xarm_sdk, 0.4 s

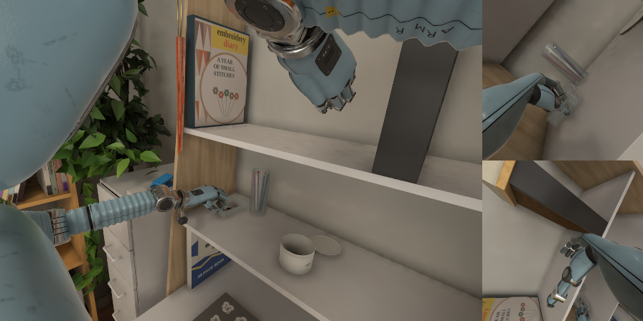R 461 10 523, 51 86 6, 79 -45 -42, 108, tips 16 23 126, 25 155 127, 7 155 127, -11 156 122, -28 156 103. L 625 386 27, 40 9 -91, -90 20 -38, 2, tips 18 -81 126, 25 -99 125, 6 -99 124, -11 -109 123, -27 -112 106. Camera 67 -189 478, 73 62 -29, 66 -75 6
right.set_servo_cartesian([461.1, 10.4, 523.3, -82.5, -64.7, -37.7])
right.set_gripper_position(850)
right.move_thumb(16.1, 22.8, 126.3)
right.move_index(24.9, 155.3, 127.3)
right.move_middle(6.5, 155.1, 127.3)
right.move_ring(-11.4, 155.8, 122.5)
right.move_little(-28.0, 155.9, 103.0)
left.set_servo_cartesian([624.8, 386.2, 26.9, -157.3, 9.0, -98.6])
left.set_gripper_position(14)
left.move_thumb(17.8, -81.0, 125.9)
left.move_index(25.0, -99.1, 125.2)
left.move_middle(6.3, -99.5, 124.1)
left.move_ring(-11.2, -108.9, 122.5)
left.move_little(-27.5, -111.7, 106.2)

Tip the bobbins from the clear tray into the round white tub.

right.set_servo_cartesian([461.0, 10.4, 523.3, -82.5, -64.7, -37.8])
left.set_servo_cartesian([624.8, 386.3, 27.2, -157.3, 9.0, -98.6])
left.set_gripper_position(0)
left.move_thumb(22.0, -101.1, 116.9)
left.move_index(22.9, -88.1, 121.2)
left.move_middle(5.3, -88.5, 119.2)
left.move_ring(-11.1, -108.9, 122.5)
left.move_little(-27.4, -111.7, 106.2)
